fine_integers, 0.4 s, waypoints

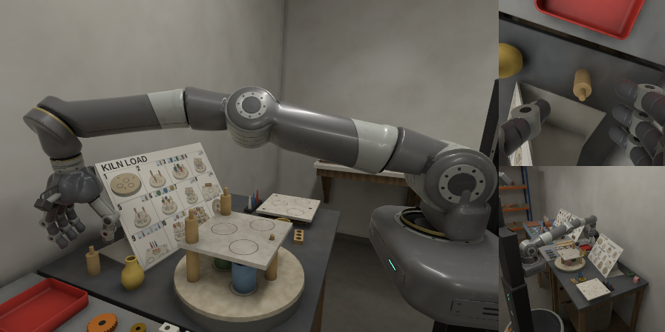R 827 1 109, 0 -17 -99, 100 0 0, 73, tips 0 -49 176, 30 47 178, 0 47 178, -30 47 178. Base. Camera 361 559 441, 13 -96 -24, -99 -14 2
82730,139,10893,21303,21314,-1853,7334,0,-4933,17578,3034,4683,17800,0,4731,17826,-3034,4686,17788,0,0,0

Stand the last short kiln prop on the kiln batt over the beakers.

82736,79,6554,21195,21401,-1832,4503,0,-3419,17587,3034,3118,17809,0,3165,17834,-3034,3120,17797,26,0,-5
